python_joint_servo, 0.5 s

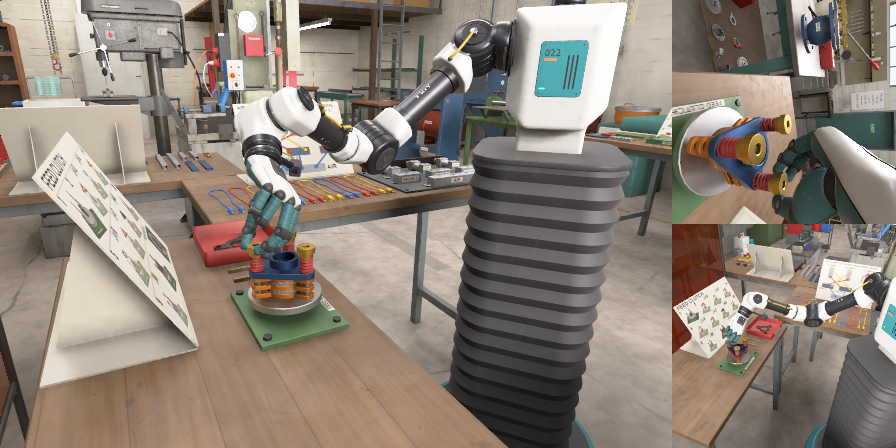R joints 35 34 79 62 -75 -90, 615 -401 124, 58 -17 -79, 28 96 0, 18, tips 9 29 124, 24 62 125, 5 62 125, -10 42 56, -22 42 51. Torso joints 396. Base. Camera 1135 -44 373, -87 -38 -33, -40 92 1
arm.servo_j([0.603, 0.591, 1.386, 1.089, -1.306, -1.577])
arm.gripper.move(0.018)
arm.move_thumb(0.009, 0.029, 0.124)
arm.move_index(0.024, 0.062, 0.125)
arm.move_middle(0.005, 0.062, 0.125)
arm.move_ring(-0.010, 0.042, 0.056)
arm.move_little(-0.022, 0.042, 0.051)
torso.move(0.396)
base.move(0.000, 0.000, 0.000)

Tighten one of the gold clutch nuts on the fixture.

arm.servo_j([0.505, 0.483, 1.565, 0.665, -1.188, -1.135])
arm.gripper.move(0.003)
arm.move_thumb(0.023, 0.063, 0.110)
arm.move_index(0.021, 0.047, 0.119)
arm.move_middle(0.005, 0.047, 0.118)
arm.move_ring(-0.010, 0.044, 0.055)
arm.move_little(-0.022, 0.042, 0.050)
base.move(0.000, 0.000, -0.001)
